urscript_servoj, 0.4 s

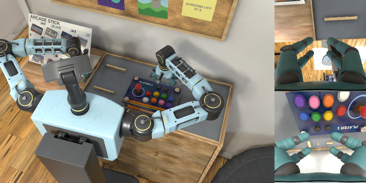R joints 101 64 -94 116 91 -89 -29, 452 -251 171, 12 -1 -99, 16 99 1, 39, tips 19 -28 112, 19 28 112, -19 28 112, -19 -28 112. L joints 114 55 -109 126 -78 83 -31, 382 177 160, 0 0 -100, -15 -99 0, 31, tips 18 24 131, 19 -24 131, -19 -24 132, -19 24 131. Torso joints 808. Base. Camera -392 -354 1227, 57 17 -81, 26 -96 -1
servoj([1.7559, 1.1163, -1.6376, 2.0275, 1.5813, -1.5594, -0.4978]) # right
rq_move(165) # right
set_thumb([0.019, -0.028, 0.112]) # right
set_index([0.019, 0.028, 0.112]) # right
set_middle([-0.019, 0.028, 0.112]) # right
set_ring([-0.019, -0.028, 0.112]) # right
servoj([1.9926, 0.9660, -1.8992, 2.1923, -1.3678, 1.4524, -0.5415]) # left
rq_move(184) # left
set_thumb([0.018, 0.024, 0.131]) # left
set_index([0.019, -0.024, 0.131]) # left
set_middle([-0.019, -0.024, 0.132]) # left
set_ring([-0.019, 0.024, 0.131]) # left
set_torso([0.808])
set_base([0.000, 0.000, 0.0000])

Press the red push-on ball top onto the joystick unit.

servoj([1.8097, 1.2408, -1.6697, 1.7282, 1.6397, -1.6536, -0.9143]) # right
set_thumb([0.019, -0.027, 0.113]) # right
set_index([0.019, 0.027, 0.113]) # right
set_ring([-0.019, -0.028, 0.113]) # right
servoj([1.9970, 0.9650, -1.8952, 2.1902, -1.3613, 1.4584, -0.5423]) # left
set_torso([0.805])
